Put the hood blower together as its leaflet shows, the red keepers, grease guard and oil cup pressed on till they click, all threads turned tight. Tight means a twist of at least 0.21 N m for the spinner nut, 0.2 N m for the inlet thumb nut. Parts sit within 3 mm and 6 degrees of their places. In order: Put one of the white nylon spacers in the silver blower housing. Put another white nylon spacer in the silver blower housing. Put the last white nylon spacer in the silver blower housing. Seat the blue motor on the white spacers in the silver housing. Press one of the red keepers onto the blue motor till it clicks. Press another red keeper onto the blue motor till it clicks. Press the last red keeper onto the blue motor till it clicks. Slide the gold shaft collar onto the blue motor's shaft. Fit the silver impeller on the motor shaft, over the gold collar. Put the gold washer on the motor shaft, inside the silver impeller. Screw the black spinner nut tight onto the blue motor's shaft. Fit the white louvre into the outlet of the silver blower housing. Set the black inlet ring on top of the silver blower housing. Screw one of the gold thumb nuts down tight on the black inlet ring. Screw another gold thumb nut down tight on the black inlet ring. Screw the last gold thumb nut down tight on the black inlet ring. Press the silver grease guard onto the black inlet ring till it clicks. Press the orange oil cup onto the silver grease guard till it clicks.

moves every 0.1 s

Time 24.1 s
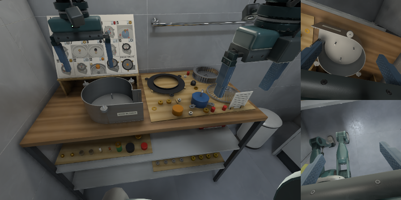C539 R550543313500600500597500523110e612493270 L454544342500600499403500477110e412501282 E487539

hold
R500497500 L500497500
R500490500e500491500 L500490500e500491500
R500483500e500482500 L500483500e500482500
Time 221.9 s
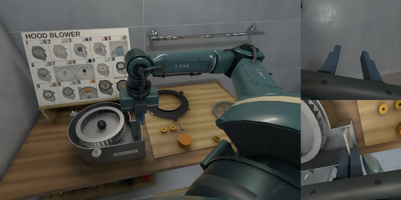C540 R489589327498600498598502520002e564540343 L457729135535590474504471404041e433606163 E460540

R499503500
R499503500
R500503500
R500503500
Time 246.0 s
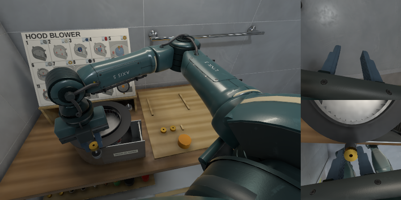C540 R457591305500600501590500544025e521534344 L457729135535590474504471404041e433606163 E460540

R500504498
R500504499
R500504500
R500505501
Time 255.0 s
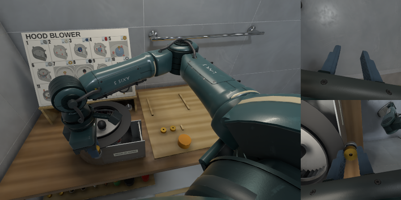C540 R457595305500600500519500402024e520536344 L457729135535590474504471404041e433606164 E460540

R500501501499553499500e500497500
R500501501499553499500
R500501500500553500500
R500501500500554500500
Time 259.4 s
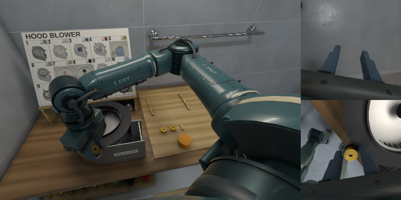C540 R457595305500600500519500598034e520536344 L457729135535590474504471404041e433606163 E460540

R500500501500450501500
R500500500500468500500
hold
hold
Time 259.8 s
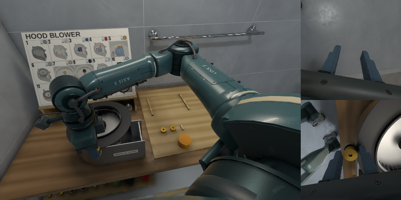C540 R457595305500600500462500592034e520537344 L457729135535590474504471404041e433606163 E460540

hold
R500500500500511500479
R500500500500524500500e500496500
R500500500500537500500
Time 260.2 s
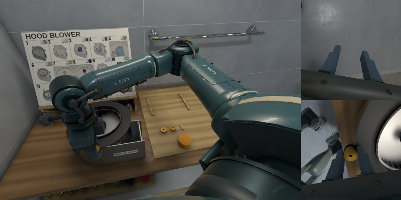C540 R457595305500600500479500598024e520536344 L457729135535590474504471404041e433606164 E460540

R500500501500547500500
R500500501500552500500
R500500501500553499500
R500500500500553499500
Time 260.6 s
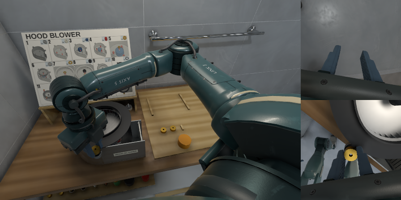C540 R457595305500600500551500586023e520537344 L457729135535590474504471404041e433606164 E460540

R500500500500553499500
R500500500500553500500e500497500
R500500500500553500500
R500500500500553500500
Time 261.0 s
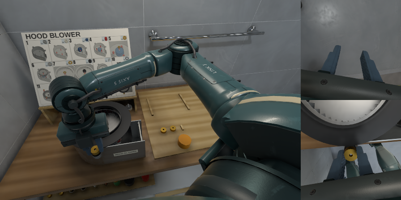C540 R457595305500600500595500532023e520536344 L457729135535590474504471404041e433606164 E460540

R500500500500553500500
R500500500499553500500
R500500500499553500500
R500500500499553499500e499497499
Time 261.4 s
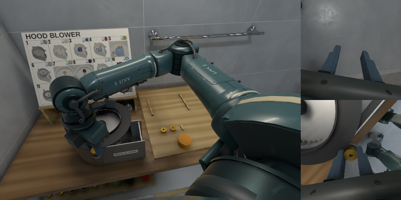C540 R457595305500600500584500446023e520537344 L457729135535590474504471404041e433606164 E460540

R500500500499554499500
R500500500500554499500
R500500500500553500500
R499500500499553500500
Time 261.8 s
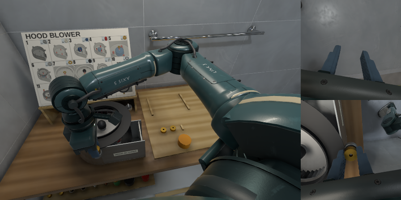C540 R457595305500600500520500402023e520536344 L457729135535590474504471404041e433606163 E460540

R499501500499553500500
R499501501499553500500
R499501501499553500500e501497500
R500501501499553500500
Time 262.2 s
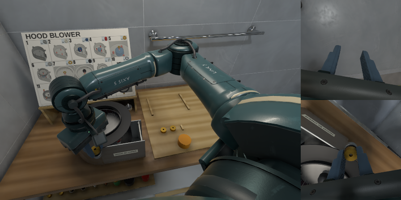C540 R457595305500600500452500412023e520536344 L457729135535590474504471404041e433606164 E460540

R500501501500553500500
R500501501500553500500
R500501501500554500500
R500501501500554500500
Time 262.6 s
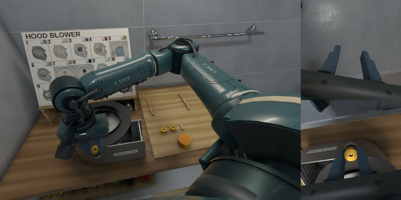C540 R457595305500600500401500484023e520536344 L457729135535590474504471404041e433606163 E460540

R500501501499553499500
R500501501499553499500
R500501501500549500500e500497500
R500501501500530500500
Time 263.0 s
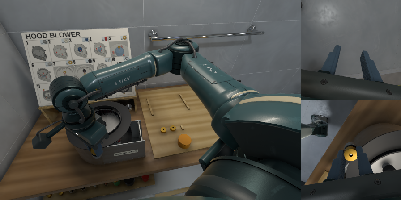C540 R457595305500600500418500557023e520536344 L457729135535590474504471404041e433606163 E460540

R500501501500511499500
hold
R500501501500500500500
hold
R500501501500499500512
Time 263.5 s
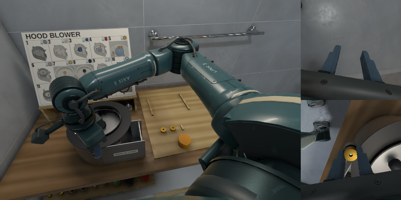C540 R457595305500600500424500565023e520535344 L457729135535590474504471404041e433606164 E460540

R500501501500494500500
R500501501500486500500
R500501501500470500500
R500501501500454500500
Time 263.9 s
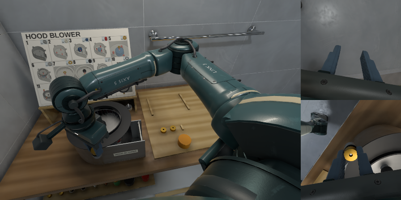C540 R457595305500600500407500538028e520536344 L457729135535590474504471404041e433606164 E460540

R500501501500446500500
R500500500500446500500
R500499500500446501500
R500500500500446501500e500497500
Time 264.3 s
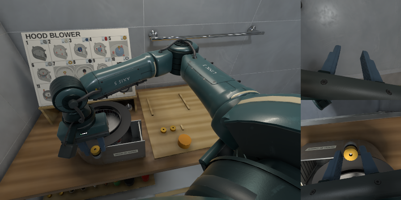C540 R457595305500600500409500458035e520536344 L457729135535590474503471404041e433606163 E460540

R500500500500446501500
R500500499501446500500
R500500500501446500500
R500500500500446500500
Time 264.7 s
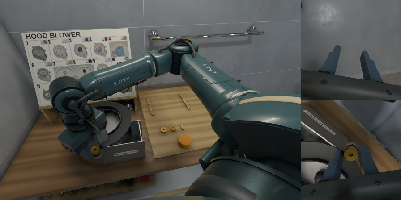C540 R457595305500600500459500409035e520536344 L457729135535590474504471404041e433606164 E460540

R500500500500446501500
R500500500500446501500
R500500500500446500500e500497500
R500500500500446500500
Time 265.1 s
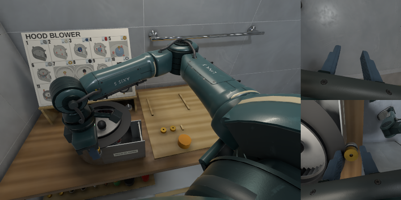C540 R457595305500600500538500407035e520536344 L457729135535590474504471404041e433606164 E460540

R500500500500446500500
R500500500500446500500
R500500500500446501500
R500500500500446501500
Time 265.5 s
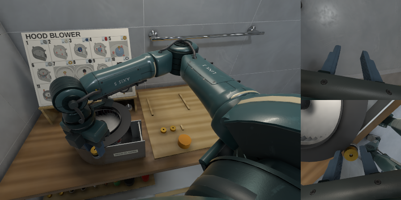C540 R457595305500600500597500474035e520537344 L457729135535590474504471404041e433606164 E460540

R500500500500446500500
R500500500501446500500e499497499
R500500500500446501500
R500500500500446500500
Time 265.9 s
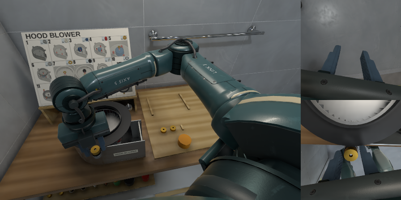C540 R457595305500600500585500553035e520536344 L457729135535590474504471404041e433606163 E460540

R500500500500446500500
R500500500500446501500
R500500500500446501500
R500500500501446500500e499497500
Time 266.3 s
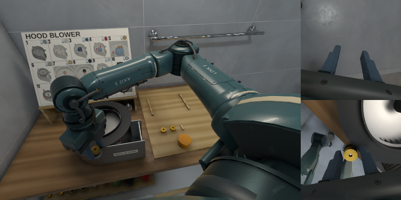C540 R457595305500600500530501595035e521537344 L457729135535590474504471404041e433606163 E460540

R500500500501446500500
R500500500500450500500
R500500500500469500500
R500500500500489500500
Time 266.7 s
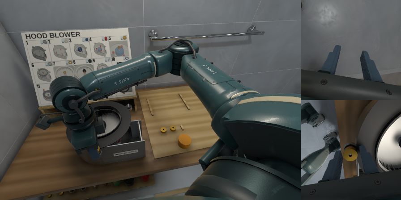C540 R457595305500600500463500593035e520537344 L457729135535590474504471404041e433606163 E460540

hold
hold
R500500500500511500479
R500500500500524500500
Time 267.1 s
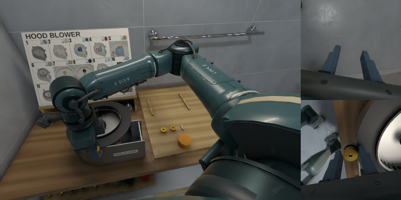C540 R457595305500600500473500596029e520537344 L457729135535590474504471404041e433606163 E460540

R500500500500537500500
R500500501500547500500e500497500
R500500501500552500500
R500500501500553499500
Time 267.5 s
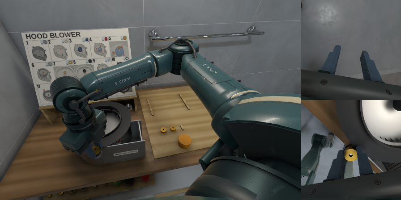C540 R457595305500600500542500591024e520536344 L457729135535590474504471404041e433606164 E460540

R500500501500554499500
R500500501500553500500
R500500501500553500500
R500500501500553500500
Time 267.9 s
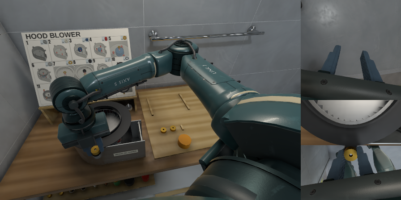C540 R457595305500600500595500532024e520537344 L457729135535590474504471404041e433606164 E460540

R500500501500553500500e500497500
R500500501500553499500
R500500500500553499500
R500500500500553500500
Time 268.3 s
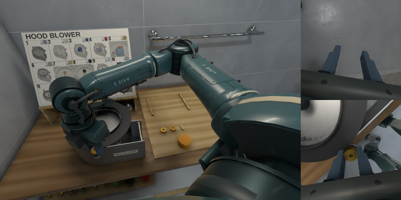C540 R457595305500600500589500454023e520536344 L457729135535590474504471404041e433606164 E460540

R500500500500553500500
R500500500500553500500
R500500500500553500500e500497500
R499500500499553500500
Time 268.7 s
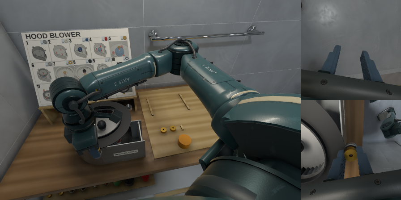C540 R457595305500600500529500404023e520536344 L457729135535590474504471404041e433606164 E460540

R499500500499553500500
R499500500499553500500
R499500501499553500500
R499500501499553500500
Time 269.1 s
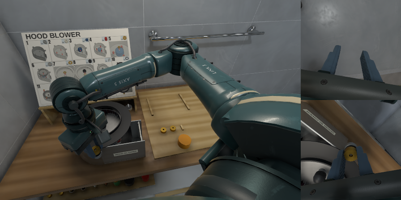C540 R457595305500600500452500412023e520537344 L457729135535590474504471404041e433606164 E460540

R499500501500553500500e500498500
R499500501500554500500
R499501501500554500500
R500501501500553500500
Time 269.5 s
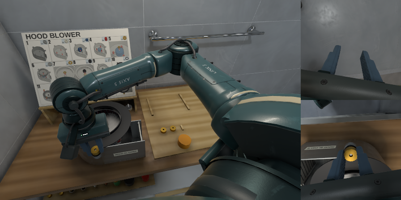C540 R457595305500600500407500464023e520536344 L457729135535590474504471404041e433606164 E460540

R500501501499553500500
R500501501499554500500e500497499
R500501501500553499500
R500501501500549499500
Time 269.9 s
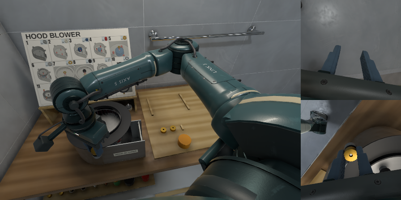C540 R457595305499600500409499542023e520536344 L457729135535590474504471404041e433606164 E460540

R500501501500531499500
hold
hold
hold
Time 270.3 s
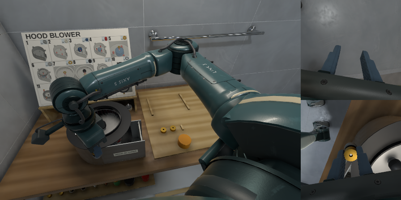C540 R457595305500600500424499565023e520536344 L457729135535590474504471404041e433606164 E460540

R500501501499495500512
R500501501500486500500
R500501501500469500500
R501500500500454500500
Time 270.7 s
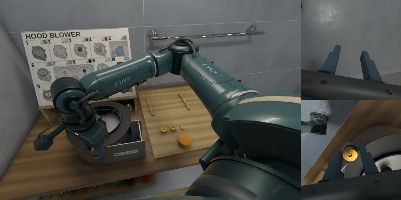C540 R457596305500600500407500537035e520536344 L457729135535590474504471404041e433606163 E460540

R501499500500447500500
R500500500500446500500
R499500499500446500500
R500500499501446501500e499497500
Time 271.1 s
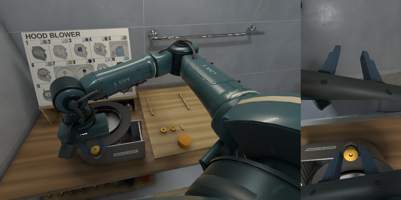C540 R457595305500600500409500458035e520537344 L457729135535590474503471404041e433606163 E460540

R500500500501446501500
R500500501500446500500
R500500500500447500500
R500500500500446501500
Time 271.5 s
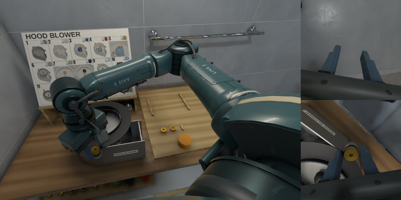C540 R457596305500600500468500405035e520537344 L457729135535590474504471404041e434606164 E460540

R500500500500446501500
R500500500500446500500e499497499
R500500500501446500500
R500500500501446501500
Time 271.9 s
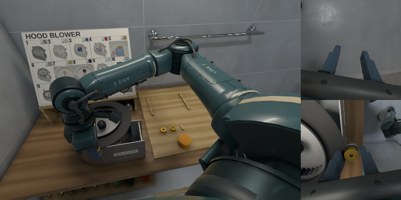C540 R457595305500600500548500412035e520536344 L457729135535590474504471404041e433606163 E460540

R500500500500446500500
R500500500500446500500
R500500500500446500500
R500500500500446500500
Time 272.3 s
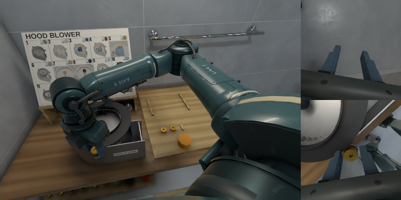C540 R457595305500600500593500464035e520537344 L457729135535590474504471404041e433606163 E460540

R500500500500446500500e500497500
R500500500500446501500
R500500500500446501500
R500500500500446500500
